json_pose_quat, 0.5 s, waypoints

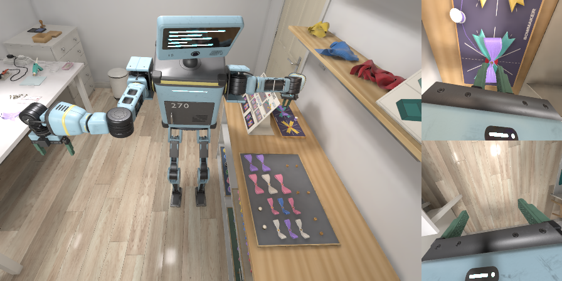R 376 -580 227, 0 0 -100, 0 100 0, 110. L -260 726 83, 0 0 -100, -13 -99 0, 21. Base. Camera 1056 5 969, -72 10 -69, 6 100 8
{"right": {"position": [0.376, -0.580, 0.227], "rotation": [0.000, 0.000, 1.000, -0.002], "gripper": 0.110}, "left": {"position": [-0.260, 0.726, 0.083], "rotation": [0.001, 0.998, -0.067, 0.000], "gripper": 0.021}, "base": [0.000, 0.000, 0.000]}

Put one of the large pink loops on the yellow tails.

{"left": {"position": [-0.069, 0.731, 0.103], "rotation": [0.004, 0.999, -0.036, 0.000], "gripper": 0.030}}
